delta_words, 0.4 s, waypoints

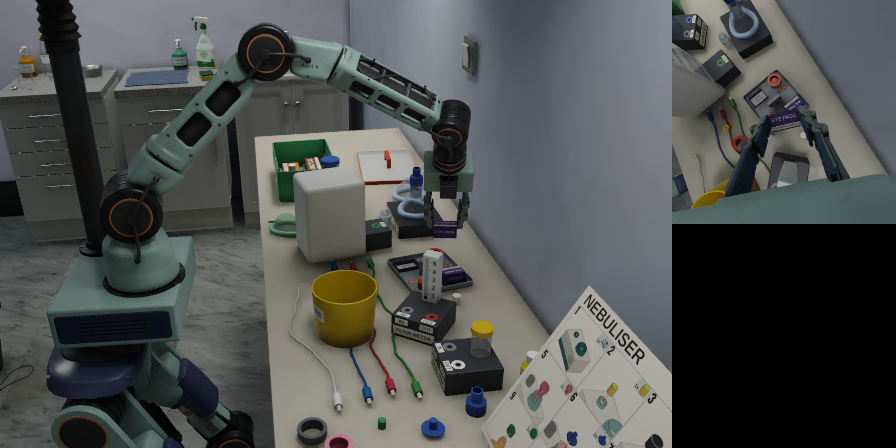R 219 605 1276, 7 88 46, 99 -2 -13, 48. Base. Camera 793, -1 43 90, 100 2 0

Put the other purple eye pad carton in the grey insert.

R left 62 down 86 away 108 tipnear 1 ccw 24 close 2 B500500500
